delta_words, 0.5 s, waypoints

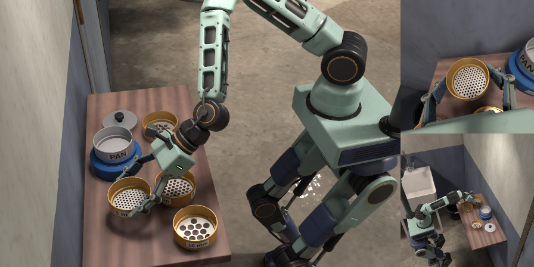R -173 831 706, -70 65 -28, -37 0 93, 104. Camera 1748, 0 67 75, 100 0 0

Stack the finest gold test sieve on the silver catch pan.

R left 29 up 86 away 77 cw 3 close 9
